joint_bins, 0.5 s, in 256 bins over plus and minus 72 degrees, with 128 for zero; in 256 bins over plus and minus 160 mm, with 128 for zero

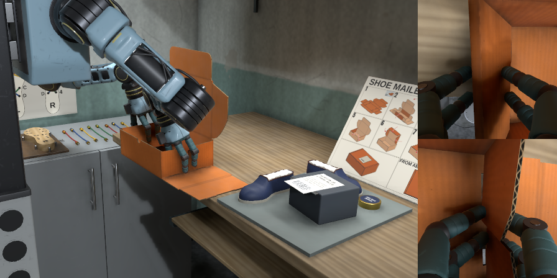R joints 41 33 -84 112 25 -99 163, 373 -128 891, 28 -28 -92, 4 -95 30, 0, tips 19 -8 129, 19 7 130, -19 9 131, -19 -5 128. L joints 15 37 -50 124 26 -88 150, 368 106 923, 25 -11 -96, 1 -99 12, 31, tips 19 24 130, 19 -24 130, -19 -24 130, -19 30 131. Torso joints 830. Base. Camera -276 -1204 1376, 53 79 -31, 83 -55 1

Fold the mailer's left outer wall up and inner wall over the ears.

128 128 128 128 128 128 128 0 128 128 128 128 128 128 128 128 128 128 128 128 131 124 124 126 122 118 130 16 128 121 127 128 136 126 128 136 126 128 120 126 128 128 128 128
